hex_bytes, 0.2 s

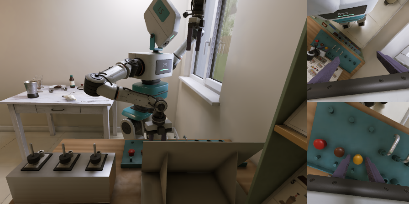R 44 508 690, 0 100 0, 94 0 33, 51. L 246 -7 1023, 0 100 0, 59 0 81, 128. Base. Camera 539, 2 33 94, 100 -5 0

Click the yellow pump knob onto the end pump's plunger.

800800800800800800EA8800800800800800800000800800800
